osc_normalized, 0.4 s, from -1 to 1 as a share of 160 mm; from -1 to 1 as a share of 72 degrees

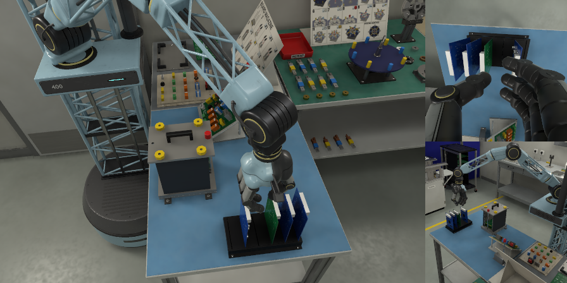R 696 546 238, -1 7 -100, -3 -100 -7, 16, tips 0 -20 176, 30 19 178, 0 19 178, -30 19 178. Base. Camera 1102 378 928, -66 7 -75, 14 99 -4

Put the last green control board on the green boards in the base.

[-0.007, 0.168, 0.037, -0.060, -0.001, 0.000, 0.79, 0.000, 0.000, 0.000, 0.000, 0.000, 0.000, 0.000, 0.000, 0.000, 0.000, 0.000, 0.000, 0.000, 0.000, 0.000]
